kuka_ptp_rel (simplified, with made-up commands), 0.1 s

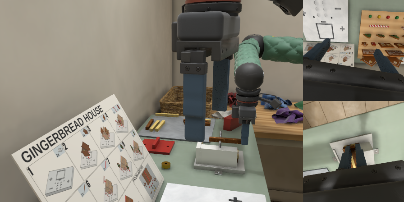R joints 93 25 -97 124 -91 84 -91, 539 66 93, 0 -1 -100, -18 98 -1, 12. L joints 29 105 -12 114 109 -100 21, 519 632 346, 0 0 -100, 0 100 0, 110. Torso joints 622. Base. Camera 435 969 453, 42 -87 -25, -90 -43 -2

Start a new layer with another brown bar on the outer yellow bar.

R: PTP_REL {A1 -0.43, A2 -0.18, A3 -0.39, A4 -0.10, A5 -0.65, A6 -0.25, A7 0.14}
R: GRIP(11.1)
L: PTP_REL {A1 0.12, A2 0.04, A3 -0.12, A4 0.02, A5 0.03, A6 0.03, A7 -0.02}
